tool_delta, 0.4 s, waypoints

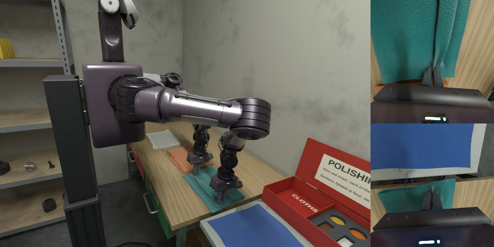R 171 601 674, -8 100 -4, -89 -9 -44, 4. L 75 601 875, -8 100 -4, -89 -9 -44, 4. Base. Camera 1441, 1 34 94, 100 -3 0

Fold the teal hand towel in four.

R501503502506500500515 L500504502507500500515 B500500500
